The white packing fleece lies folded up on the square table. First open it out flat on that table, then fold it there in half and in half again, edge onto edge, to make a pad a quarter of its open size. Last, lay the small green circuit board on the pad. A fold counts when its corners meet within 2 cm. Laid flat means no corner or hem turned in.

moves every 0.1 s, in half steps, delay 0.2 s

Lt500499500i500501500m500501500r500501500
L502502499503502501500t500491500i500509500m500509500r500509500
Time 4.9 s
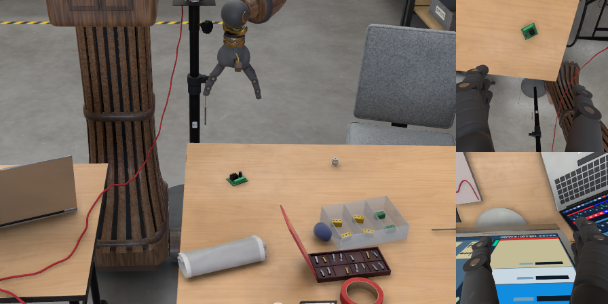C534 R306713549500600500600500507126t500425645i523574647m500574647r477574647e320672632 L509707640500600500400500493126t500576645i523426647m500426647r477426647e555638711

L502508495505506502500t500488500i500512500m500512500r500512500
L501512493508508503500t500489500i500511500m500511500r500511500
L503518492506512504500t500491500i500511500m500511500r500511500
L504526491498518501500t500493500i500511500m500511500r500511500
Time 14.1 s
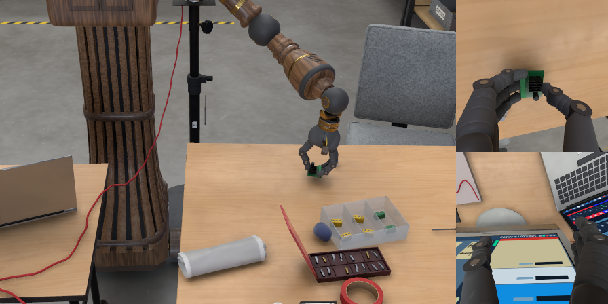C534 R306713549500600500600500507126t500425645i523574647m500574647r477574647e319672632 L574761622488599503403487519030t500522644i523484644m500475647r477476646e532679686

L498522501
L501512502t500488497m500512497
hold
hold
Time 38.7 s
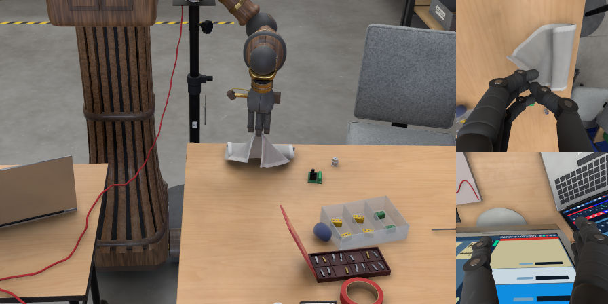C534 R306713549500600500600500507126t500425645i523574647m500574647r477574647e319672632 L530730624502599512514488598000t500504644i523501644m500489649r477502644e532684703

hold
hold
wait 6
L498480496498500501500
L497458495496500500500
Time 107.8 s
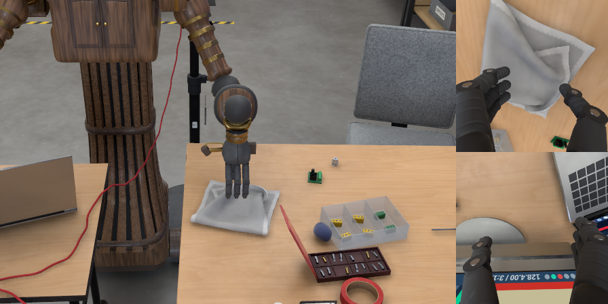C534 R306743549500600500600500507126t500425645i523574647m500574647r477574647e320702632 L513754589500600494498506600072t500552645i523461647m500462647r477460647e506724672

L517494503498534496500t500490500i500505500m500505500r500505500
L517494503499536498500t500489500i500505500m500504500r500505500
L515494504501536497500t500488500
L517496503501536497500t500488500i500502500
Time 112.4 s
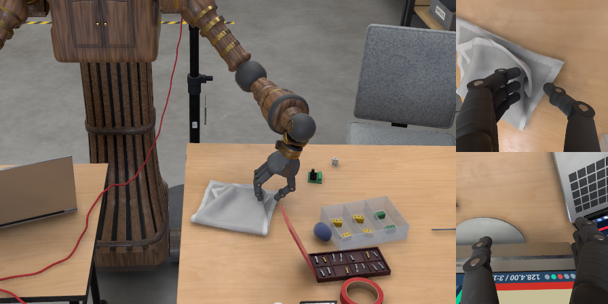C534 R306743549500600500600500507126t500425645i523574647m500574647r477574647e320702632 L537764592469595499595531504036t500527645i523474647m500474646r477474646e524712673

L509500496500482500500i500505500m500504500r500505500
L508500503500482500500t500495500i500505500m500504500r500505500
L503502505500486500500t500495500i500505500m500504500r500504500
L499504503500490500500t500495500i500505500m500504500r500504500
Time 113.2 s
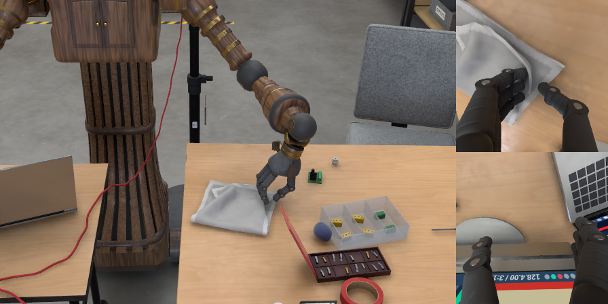C534 R306743549500600500600500507126t500425645i523574647m500574647r477574647e320702632 L538765592470595494593531521017t500517645i523485647m500483646r477483646e525712675

L488500499t500495500i500505500m500504500r500504500
L490500498t500495500i500505500m500504500r500504500
Lt500495500i500505500m500504500r500504500
Lt500495500i500505500m500504500r500504500
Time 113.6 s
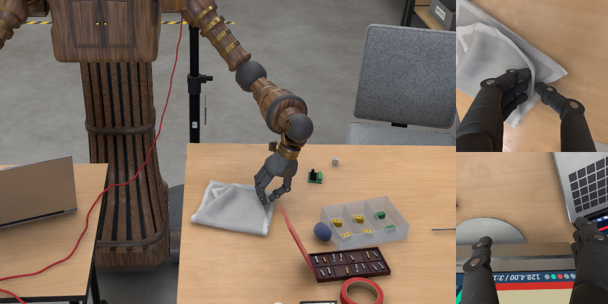C534 R306743549500600500600500507126t500425645i523574647m500574647r477574647e320702632 L536765591470595494593531521007t500512645i523490647m500487646r477488646e524713675

Lt500495500i500506500m500504500r500504500
Lt500495500i500506500m500504500r500505500
Lt500495500i500506500m500505500r500505500
Lt500494499m500506499r500505500
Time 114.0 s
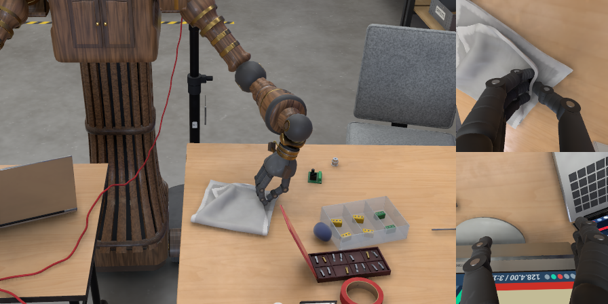C534 R306743549500600500600500507126t500425645i523574647m500574647r477574647e320702632 L536765591470595494593531521002t500509646i523496647m500489647r477492646e524713675

Lt500498499i500503499m500502499r500505500
Lt500496498m500503499r500501500
L500498500500498500500t500492496i500504498m500506498r500501499
L501496502500492500500t500488494i500506497m500508497r500502498
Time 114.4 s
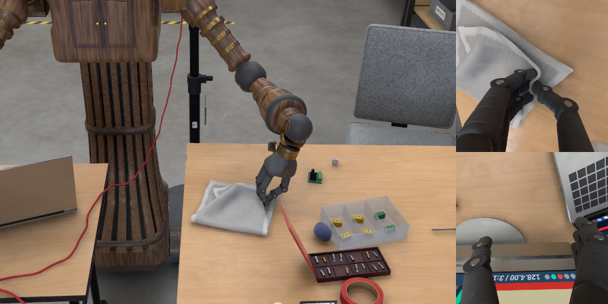C534 R306743549500600500600500507126t500425645i523574647m500574647r477574647e320702632 L536765591470595494593531521002t500508646i523499647m500489648r477497647e524713675

L503492505500484500500t500486494i500507497m500509497r500504498
L504488509500476500500
L504484512498470501500
L507486514498468501500t500488494i500502499
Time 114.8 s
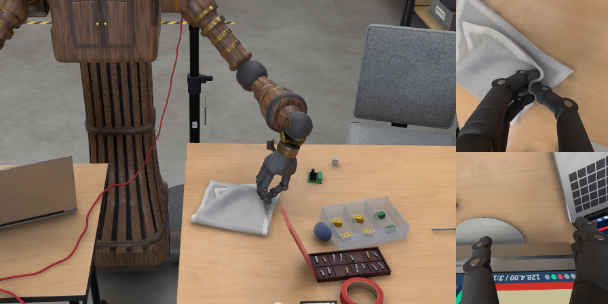C534 R306743549500600500600500507126t500425645i523574647m500574647r477574647e320702632 L536764592471595491590531531000t500506645i523504645m500489648r477500645e526713679

L510492515500466500500
L510496515500464500500
L510498515498464501500
L511498517499464503500
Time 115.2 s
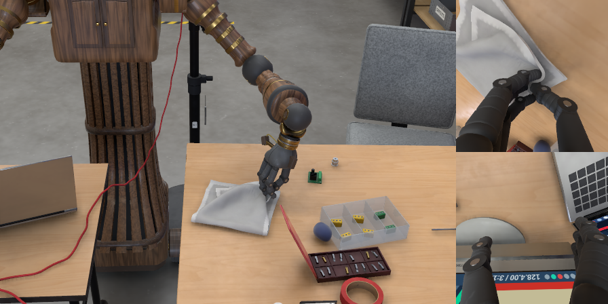C534 R306743549500600500600500507126t500425645i523574647m500574647r477574647e320702632 L538762595474595483579531553000t500505645i523504645m500488648r477501644e531712688

L511498517497464504500
L509500518497464504500
L508500516497466504500
L507502514496466502500
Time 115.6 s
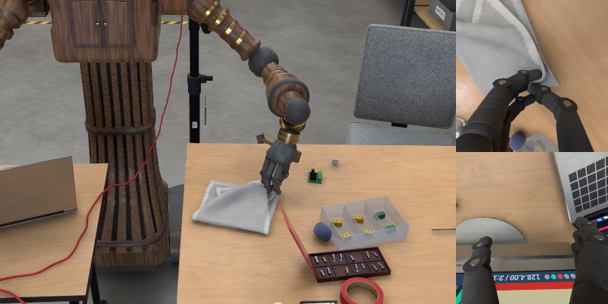C534 R306743549500600500600500507126t500425645i523574647m500574647r477574647e320702632 L540762598479594475561533572000t500505645i523504645m500488648r477501644e536709697

L505508515496464502500
L503510514496466502500
L502510513498468501500
L503508510498472501500
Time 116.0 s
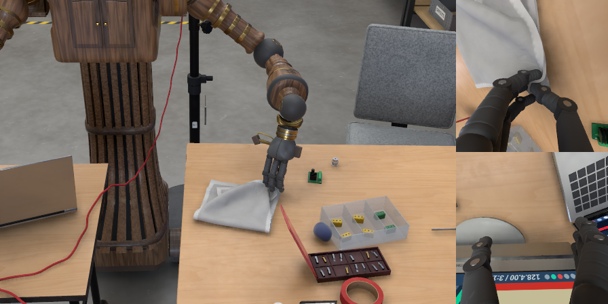C534 R306743549500600500600500507126t500425645i523574647m500574647r477574647e320702632 L542763601485593467539536585000t500505645i523505645m500488648r477501644e539705705

L502506508496478502500
L500504504498488501500
hold
hold
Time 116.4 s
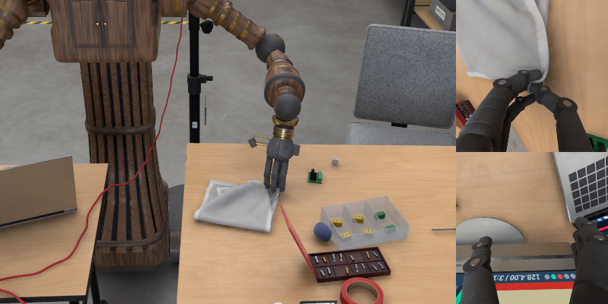C534 R306743549500600500600500507126t500425645i523574647m500574647r477574647e320702632 L542765603490593464525537589000t500505645i523505645m500488648r477501644e540704709

L501500502
L502500504t500496497i500494501m500505497r500494501
L502500504t500513500i500477503m500491499r500480503
L500500504t500528500i500465502m500481499r500470502
Lt500530500i500471501m500479499r500476501
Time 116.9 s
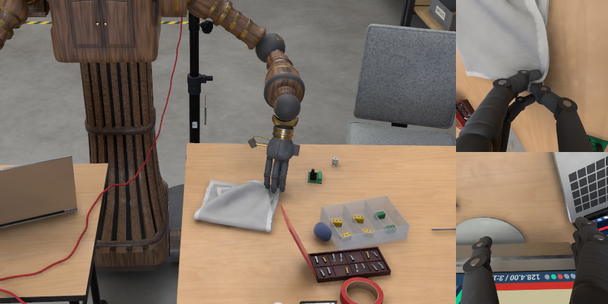C534 R306743549500600500600500507126t500425645i523574647m500574647r477574647e320702632 L542765603490593464525537589000t500505645i523502645m500487648r477499645e540703709

L501500502t500523500i500480500r500480500
L501500502i500489500
L500500504t500508500i500494500m500497500
L499488503508498498500t500507500
